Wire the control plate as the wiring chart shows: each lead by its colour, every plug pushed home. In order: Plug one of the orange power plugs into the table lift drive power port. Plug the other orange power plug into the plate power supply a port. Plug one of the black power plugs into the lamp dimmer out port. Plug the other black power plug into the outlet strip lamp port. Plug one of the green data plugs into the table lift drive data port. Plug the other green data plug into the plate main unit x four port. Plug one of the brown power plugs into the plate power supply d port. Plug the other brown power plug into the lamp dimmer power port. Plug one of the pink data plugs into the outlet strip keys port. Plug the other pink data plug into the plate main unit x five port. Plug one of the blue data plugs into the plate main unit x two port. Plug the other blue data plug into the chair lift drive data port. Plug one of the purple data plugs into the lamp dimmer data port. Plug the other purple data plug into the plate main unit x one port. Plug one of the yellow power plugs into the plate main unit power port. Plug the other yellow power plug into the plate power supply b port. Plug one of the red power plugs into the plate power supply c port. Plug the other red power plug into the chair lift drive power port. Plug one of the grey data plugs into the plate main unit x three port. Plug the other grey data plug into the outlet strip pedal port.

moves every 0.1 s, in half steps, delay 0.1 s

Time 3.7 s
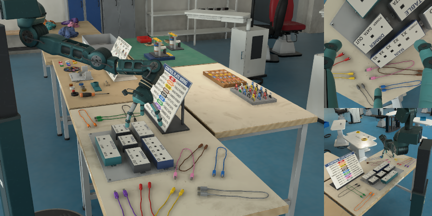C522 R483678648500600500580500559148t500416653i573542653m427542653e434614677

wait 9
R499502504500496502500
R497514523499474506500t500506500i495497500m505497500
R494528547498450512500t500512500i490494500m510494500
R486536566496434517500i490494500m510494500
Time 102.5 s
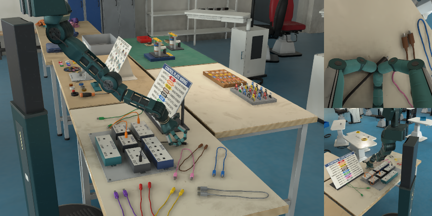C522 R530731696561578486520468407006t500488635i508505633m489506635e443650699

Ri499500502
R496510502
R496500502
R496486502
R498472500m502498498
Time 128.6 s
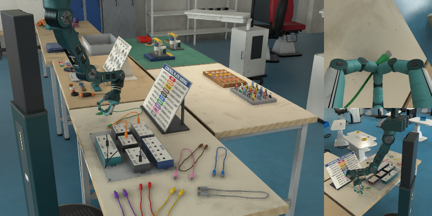C522 R416723776444583495450472582002t500489636i507504633m492505636e403650742

R541482477507490493500
R564470464511488489500
R578460450510486485500
R587446439510486483500t500506496i497498498m509495493
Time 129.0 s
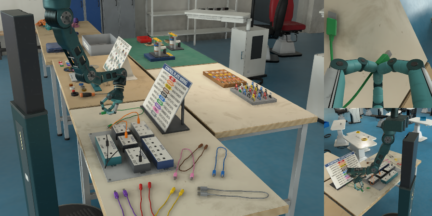C522 R424720772448586496444470578002t500489636i507504633m492505637e403652738

R590438430508488481500t500507496i496498498m510494493
R589434424506492481500t500508495i495497497m511494492
R585432421502494482500m511493491
R582432415500496484500t500509494i495497496m512493491
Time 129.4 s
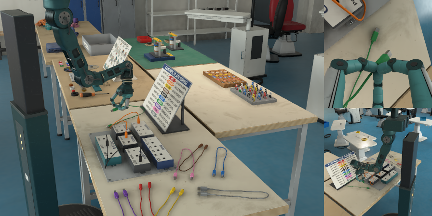C522 R443708758460592498435474571002t500490637i506504633m492505637e403654730

R577436408500496484500
R574448400500496482500
R571460394500498482500
R569478389498498482500
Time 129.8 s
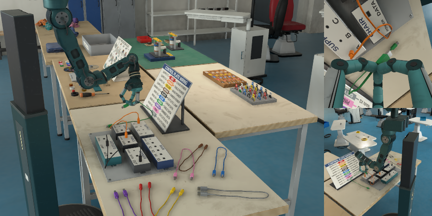C522 R460694738472596498430481569001t500490637i506503633m492505637e407654724

R566496385497498480500
R558524386497496480500
R550550389499496480500
R538574404500496482500
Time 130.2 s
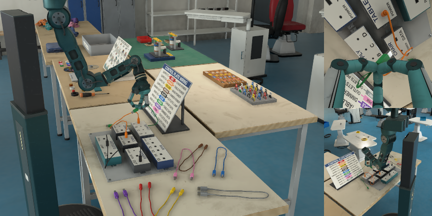C522 R474693714485599497427491568001t500490637i506503633m492505637e408654717

R527586424502496484500
R513584446504496485500
R506574465504496487500
R500558482503498492500
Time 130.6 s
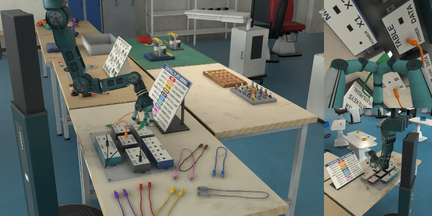C522 R481709697496600498425498566001t500490637i506503633m492505637e404656712

R497544490
R496530497501500496500t500508495i496498497m511494492
R492520497t500507496i497498499m509495494
R486506498500500500500t500507495i497498499m510494493
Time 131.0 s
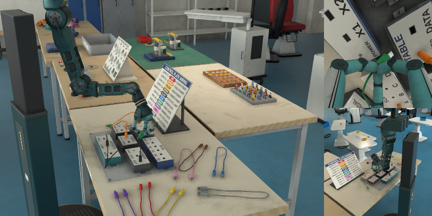C522 R481718694500600500424500565001t500490637i506503632m492505637e402656711

R483494496t500508494i496498498m511494491
R483486494t500507495i496498498m510494492
R479482493t500506496i498499499m508495494
R475482493t500505497i499500500m507496495
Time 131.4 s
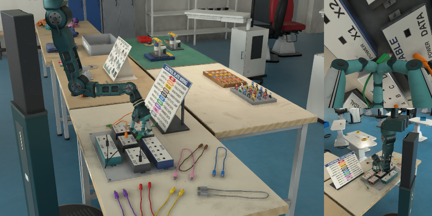C522 R478718693500600500424500565001t500490637i506503634m492505638e399657711

R473484493
R473488491
R472492489
R477496491
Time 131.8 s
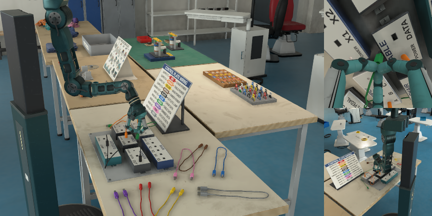C522 R473714691500600500424500565001t500490638i506504634m492505638e394658711

R483500494
R490494497
R496488499
R500478500
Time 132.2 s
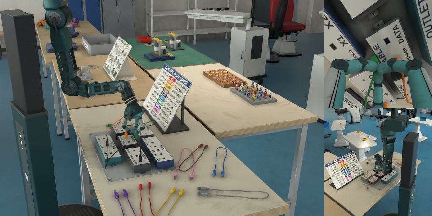C522 R469713690500600500424500565002t500490638i506504634m492505638e390658711

R504474501
R504480501
hold
R500498500m507496495
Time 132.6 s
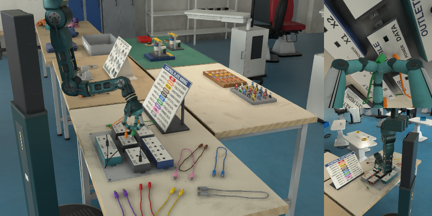C522 R469709690500600500424500565001t500490637i507504634m492504638e391658711

Ri498499499
R500498498t500505496
R495484491503500492500t500506496i498499498m508496494
R489466479508500481500
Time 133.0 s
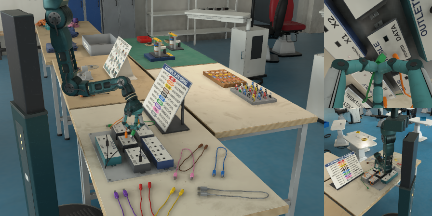C522 R469709690500600500424500565001t500490637i507504634m492504638e391658711

R473472465509500475500
R462490456509500475500
R463508464508500481500
R475518475504500487500
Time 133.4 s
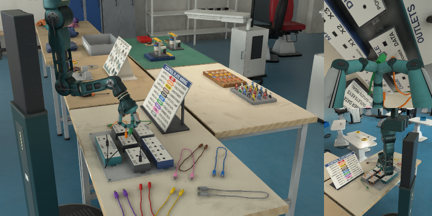C522 R465704684515599506424508565001t500490637i507504634m492504638e381658713

R488522487501500494500
R498522496
hold
R500504500
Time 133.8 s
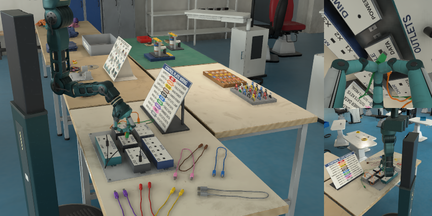C522 R462708680521597508425511565001t500490637i507504634m492504638e376658715

hold
hold
R512478513501506494500
R525454523502512488500
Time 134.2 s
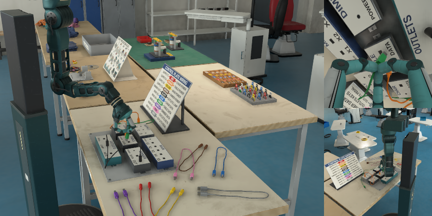C522 R462709680521597508425511565001t500490637i507504634m492504638e376658715

R534438530503522479500
R530442526503532475500
R501486508501536478500
R474534485498534486500
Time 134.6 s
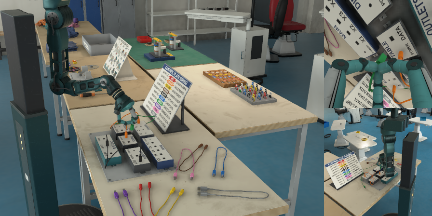C522 R468698686535594505438519576001t500491637i507504634m492504637e374658714

R467552476499526492500i497498498m508495494
R475546479497518494500
R488536485
R495526495
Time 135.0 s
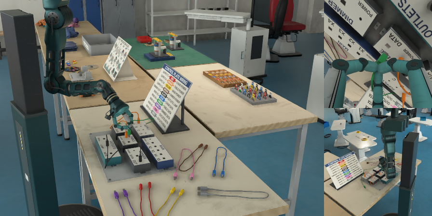C522 R463705682542591497455524586001t500491637i507504634m493504637e367657716

R500514498
hold
hold
hold
